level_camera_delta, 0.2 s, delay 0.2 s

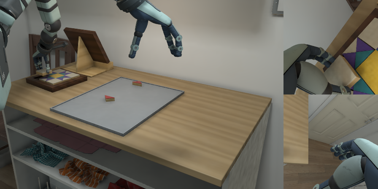R 28 161 638, 0 100 0, 96 0 29, 81, tips 13 -10 103, 18 89 104, 3 90 105, -11 90 102. L -474 429 1353, 0 100 0, 78 0 -62, 50, tips 13 -6 105, 20 -69 106, 6 -68 105, -8 -35 48. Base. Camera 499, 0 38 92, 100 0 0

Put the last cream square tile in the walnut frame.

R500500500 L470511515500499500486t500492500i500502500m500505499r500500500 B500500500
